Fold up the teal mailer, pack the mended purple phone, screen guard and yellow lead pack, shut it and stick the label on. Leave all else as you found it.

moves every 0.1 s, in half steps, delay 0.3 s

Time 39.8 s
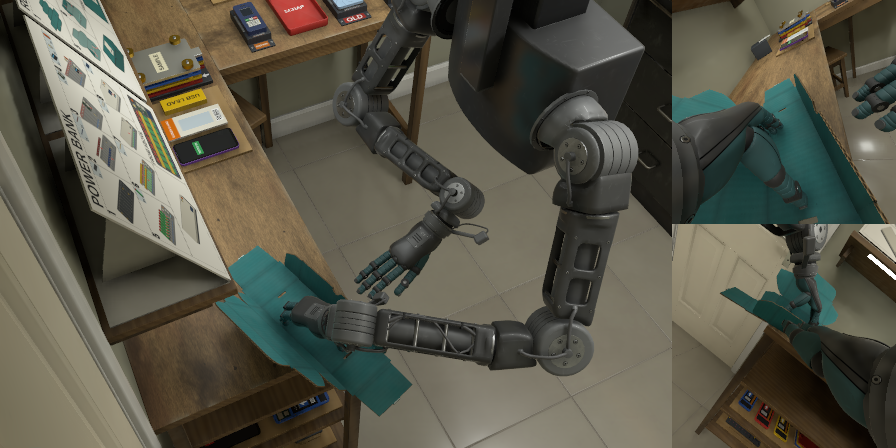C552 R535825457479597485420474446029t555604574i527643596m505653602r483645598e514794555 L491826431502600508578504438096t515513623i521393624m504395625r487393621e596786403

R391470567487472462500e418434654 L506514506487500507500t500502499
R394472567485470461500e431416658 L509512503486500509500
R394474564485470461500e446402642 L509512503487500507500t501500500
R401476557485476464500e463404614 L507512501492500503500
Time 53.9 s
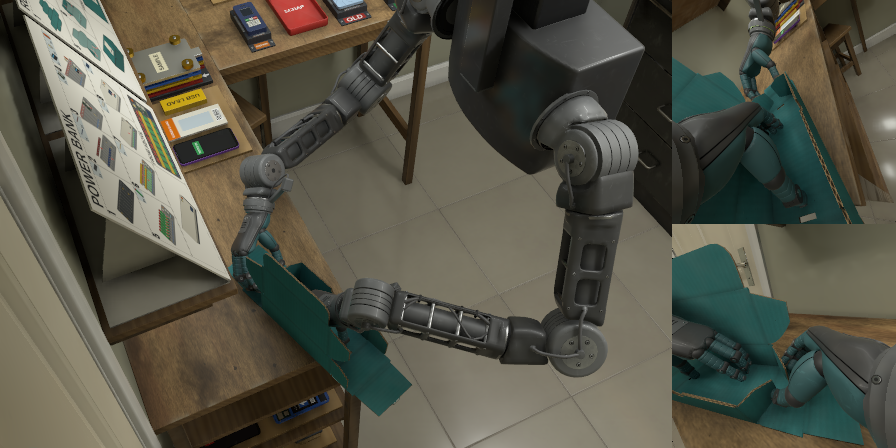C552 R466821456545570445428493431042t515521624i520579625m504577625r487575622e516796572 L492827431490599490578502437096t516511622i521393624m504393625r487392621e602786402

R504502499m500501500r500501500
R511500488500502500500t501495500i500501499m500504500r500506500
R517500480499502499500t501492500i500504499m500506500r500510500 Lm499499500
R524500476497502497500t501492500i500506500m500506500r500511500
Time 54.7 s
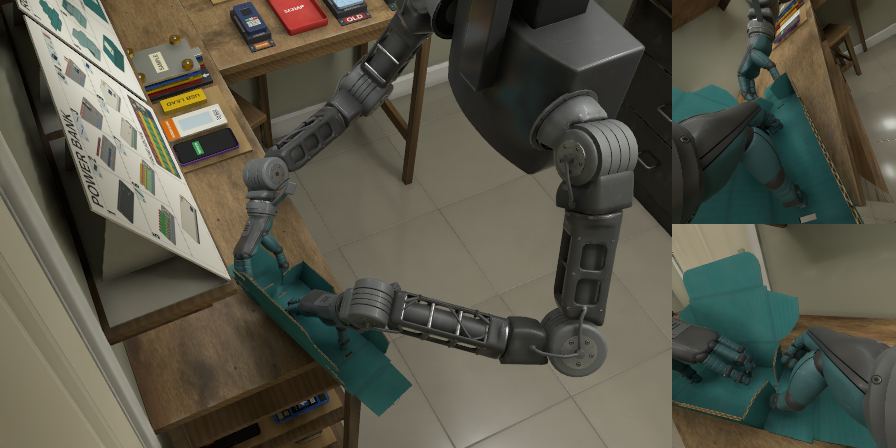C552 R468820453545569443426492433053t514514624i520582625m504581625r487580622e517796571 L492827431490599490578502437096t516512622i521393624m504393625r487392621e602786402

R527504481496500493500i500501501
R514502491t501498501
R496502507499500499500t501499501
R474500527494498500500
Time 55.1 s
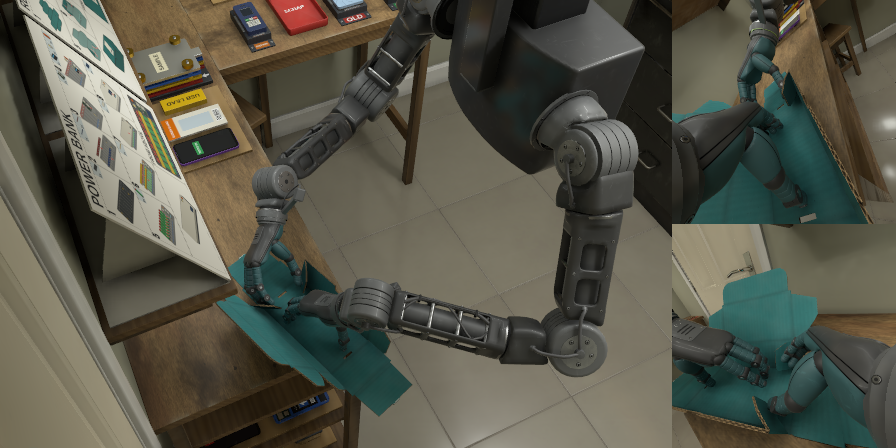C552 R474820448547565441426492433059t515509624i521584625m504583625r487584622e520798568 L492827431490599490578502437096t516511622i521393624m504393625r487392621e602786402

R454500545493498502500t500503500
R447500549494500500500t499510499i500496499m500498500
R456502543493500499500i500496500m500499500r500502500 Lm501500500
R474504525490496496500t499496501i500506501m500507501r500509501
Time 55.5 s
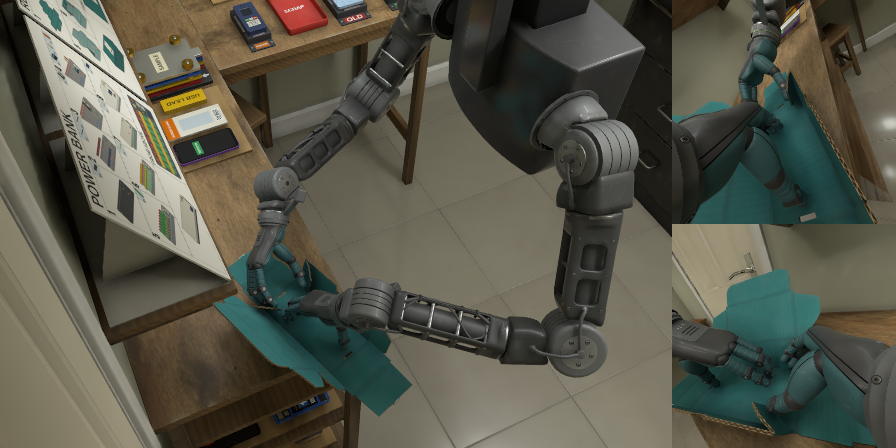C552 R474820449549563439426492433060t516509625i521584626m504583625r487584622e520798569 L492827430490599490578502437096t516511622i521393624m504392625r487392621e602786402

R487506510489492495500t500490500i500508500m500507500r500506500
R493504502489492495500t500476499i500519499m500519500r500516499
R496506501489492495500t500471495i500527493m500526496r500521496
R499508499490494496500t500470491i500533485m500530489r500534485
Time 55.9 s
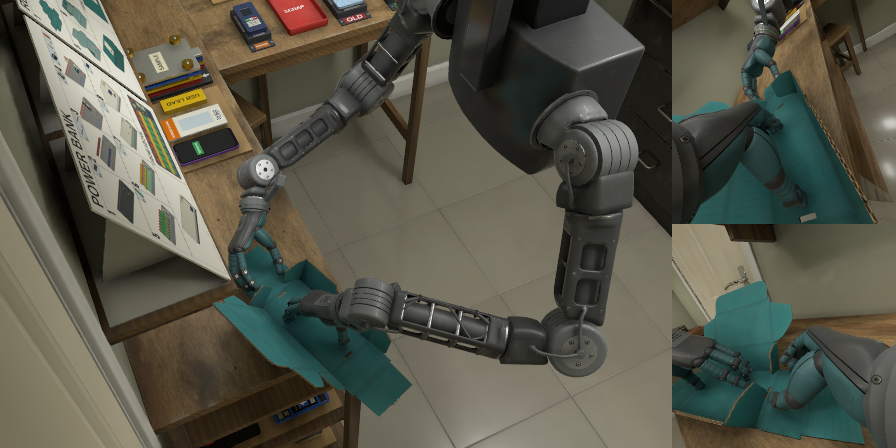C552 R465820457550558436427488432053t515515625i521583626m504584625r487587622e517796572 L492827431490599490578502437096t516511622i521393624m504393625r487392621e602786402

R501512493491494497500t501472484i500527482m500524485r501524487
R501514493493492496500t500481486i500516488
R503514494493492496500t499490491m500510492r500507494 Lm500501500
R504512493491494497500t499495495
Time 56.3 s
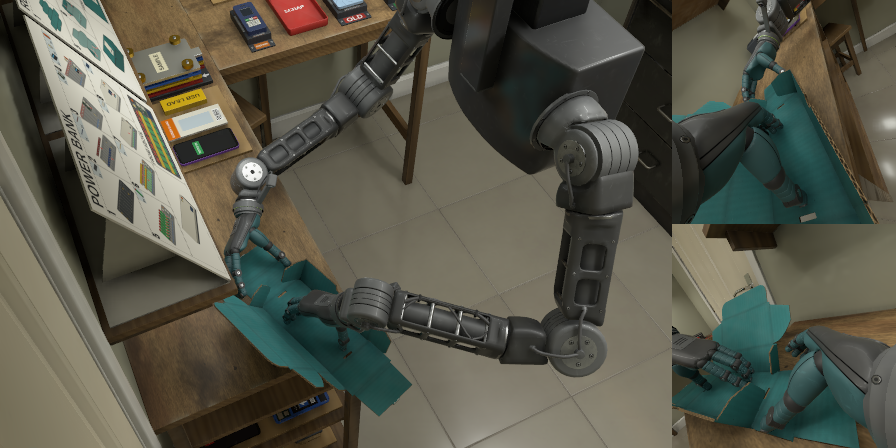C552 R464821457556551435431485429096t515483621i521614619m504613621r487614617e517796569 L492827430490599490578502437096t516511622i521393624m504393625r487392621e602786402

R503510494493494499500t500498497m500503498e491496486
R501506496t500499499m500501500e490496496
hold
hold
